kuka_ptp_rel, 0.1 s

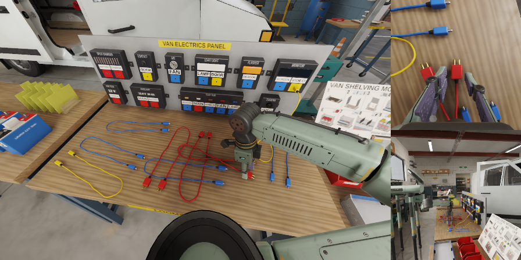R joints 83 108 -88 135 99 -93 161, 532 -142 30, -9 -25 -97, -94 34 0, 36. Torso joints 600. Base. Head 8 46. Camera 236 12 531, 69 10 -72, 15 -99 0

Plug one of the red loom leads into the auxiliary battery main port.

PTP_REL {A1 -0.06, A2 -0.17, A3 -0.37, A4 -0.01, A5 -0.36, A6 0.13, A7 0.03}
